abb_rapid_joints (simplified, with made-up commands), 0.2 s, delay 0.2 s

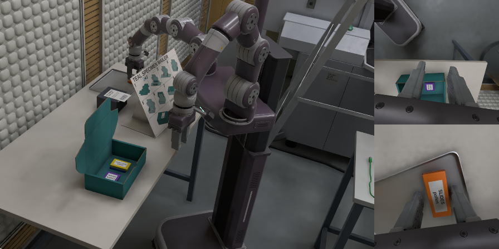R joints 70 80 11 44 0 44 -112, 237 -687 19, 0 0 -100, -66 75 0, 49. L joints 24 -4 29 113 0 43 -73, 328 306 313, -1 0 -100, 76 65 -1, 40. Torso joints 860. Base. Camera 757 1329 1125, -33 -76 -55, -94 33 11
T_ROB_R: MoveAbsJ [70.5,79.8,11.5,44.3,0.0,44.5,-111.5], v10, fine, tool0;
T_ROB_R: g_MoveTo 49.2;
T_ROB_L: MoveAbsJ [24.0,-4.1,28.7,112.8,-0.2,43.3,-73.2], v10, fine, tool0;
T_ROB_L: g_MoveTo 39.9;
Set_torso [860.2];
Set_base [0.0,0.0,0.0];

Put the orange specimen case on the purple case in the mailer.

T_ROB_R: MoveAbsJ [70.5,80.2,11.3,44.0,0.0,44.7,-111.5], v10, fine, tool0;
T_ROB_R: g_MoveTo 43.2;
Set_base [0.0,0.2,0.0];
